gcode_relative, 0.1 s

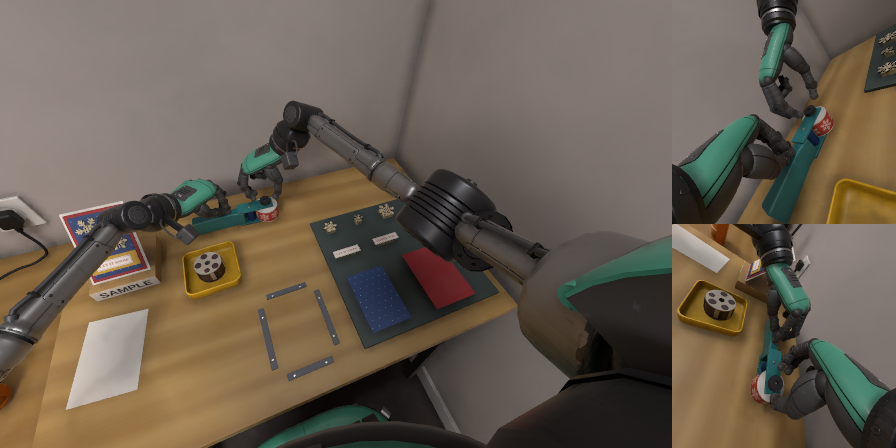R 626 -69 76, 1 0 -100, 38 93 1, 36, tips 15 21 124, 23 72 125, 6 73 125, -10 40 66, -22 40 59. L 628 35 52, 27 -27 -92, -64 67 -38, 0, tips 16 -49 121, 24 -53 126, 6 -51 123, -10 -43 56, -22 -41 51. Base. Camera 104 -31 557, 59 -26 -76, -37 -93 3

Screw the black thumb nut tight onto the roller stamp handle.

T1 G91 G1 X0.4 Y0.1 Z-4.3 A0.0 B-0.1 C0.7 S36.4
T2 G91 G1 X0.0 Y0.0 Z0.0 A0.0 B0.0 C0.0 S0.4
